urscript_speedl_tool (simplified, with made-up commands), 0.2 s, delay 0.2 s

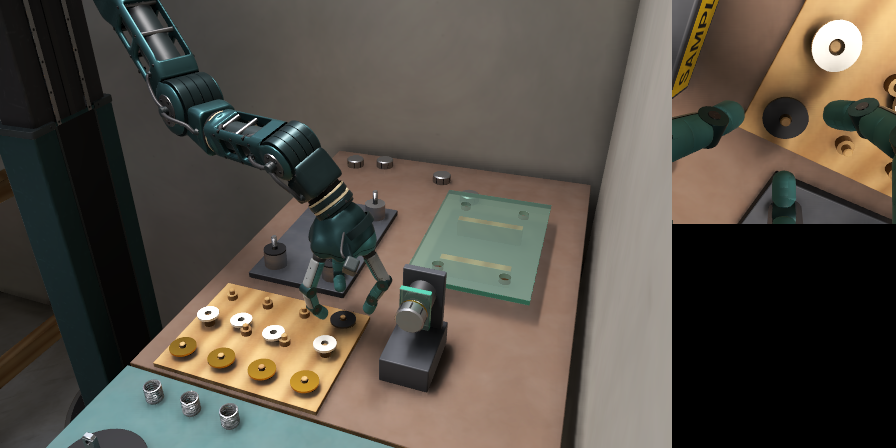R -6 560 731, 0 100 0, -92 0 39, 62, tips 0 -39 152, 34 20 153, -34 20 152. Base. Camera 619, -2 51 86, 100 3 0

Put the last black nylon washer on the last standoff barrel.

speedl(in_tool([-0.002, 0.003, 0.092, 0.00, 0.00, 0.00]), a=5)
rq_move(164)
set_thumb([0.000, 0.025, 0.000])
set_index([-0.018, -0.012, 0.000])
set_middle([0.024, -0.011, 0.000])
set_base([0.000, 0.000, 0.00])
